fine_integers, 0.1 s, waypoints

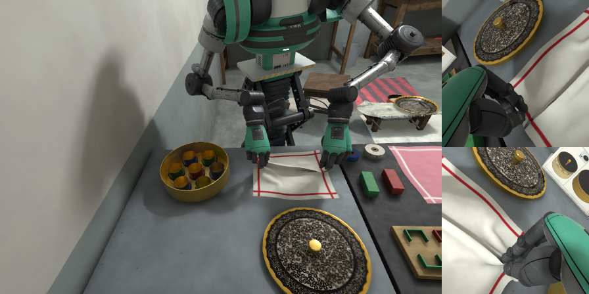R 353 -236 50, 0 -1 -100, 97 -26 0, 0, tips 15 36 126, 24 46 124, 7 48 126, -10 43 56, -22 42 51. L 435 -55 50, -1 -1 -100, -82 57 0, 0, tips 16 -43 124, 24 -51 125, 6 -49 125, -10 -42 56, -22 -42 51. Base. Camera 838 -465 586, -75 15 -64, 29 95 -12
35301,-23580,5010,24840,19087,-83,0,1460,3572,12560,2401,4597,12425,696,4775,12603,-1007,4318,5570,-2175,4180,5076,43544,-5499,4999,14492,-27765,90,0,1557,-4321,12376,2381,-5060,12509,613,-4890,12466,-993,-4223,5627,-2192,-4164,5109,0,0,0

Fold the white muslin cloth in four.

35310,-23579,4991,24844,19087,-82,0,1664,5300,11998,2210,4145,12281,556,4049,12227,-1022,4371,5547,-2104,4097,5143,43543,-5507,4975,14618,-27698,92,0,1551,-4609,12269,2271,-4925,12493,611,-4980,12455,-976,-4303,5646,-2150,-4142,5131,39,-49,-2
